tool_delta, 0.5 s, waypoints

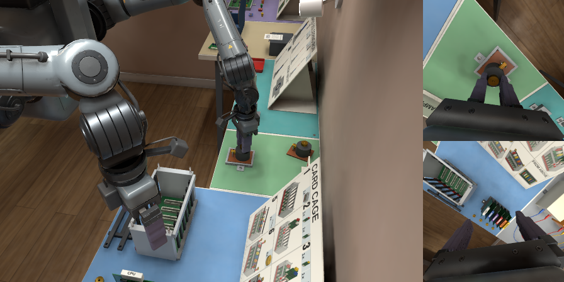R -137 495 361, 4 100 0, 61 -3 -79, 94. L 81 762 850, 0 100 0, -35 0 94, 30. Base. Camera 825, -2 66 75, 100 3 0

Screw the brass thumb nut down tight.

R500500500 L501500500500500443500 B500500500
